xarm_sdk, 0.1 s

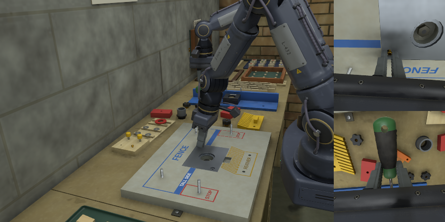R 504 -193 159, 0 0 -100, 100 1 0, 25. L 430 93 40, 21 -1 -98, 8 100 0, 8. Base. Camera 140 957 503, 40 -85 -35, -91 -41 -6
right.set_servo_cartesian([504.0, -193.0, 158.9, -179.8, -0.2, 90.3])
right.set_gripper_position(197)
left.set_servo_cartesian([430.5, 93.4, 40.2, 179.8, 12.1, 175.3])
left.set_gripper_position(59)
base.move(0.0, 0.0, 0.0)

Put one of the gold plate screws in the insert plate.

right.set_servo_cartesian([503.9, -193.2, 159.2, -179.8, -0.1, 90.3])
right.set_gripper_position(0)
left.set_servo_cartesian([430.6, 92.9, 40.2, 179.9, 12.1, 175.3])
left.set_gripper_position(137)
base.move(0.0, 0.2, 0.0)
